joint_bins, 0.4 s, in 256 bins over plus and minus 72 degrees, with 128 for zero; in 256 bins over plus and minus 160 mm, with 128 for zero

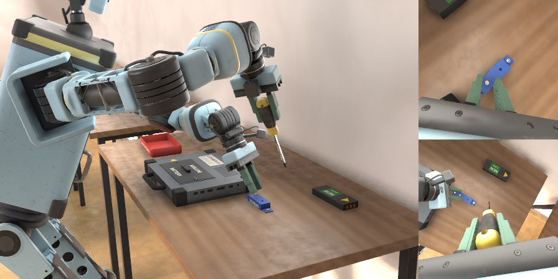R joints 129 56 -90 106 -89 81 -4, 543 -272 283, 34 12 -93, 78 -60 20, 33. L joints 81 -4 -69 74 -139 74 24, 542 -142 45, 32 -33 -89, -70 -71 1, 22. Torso joints 433. Base. Camera 173 -1448 584, 18 94 -28, 98 -20 -5

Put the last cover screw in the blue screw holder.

128 128 128 128 128 128 128 0 122 147 128 173 126 146 145 51 128 128 128 128
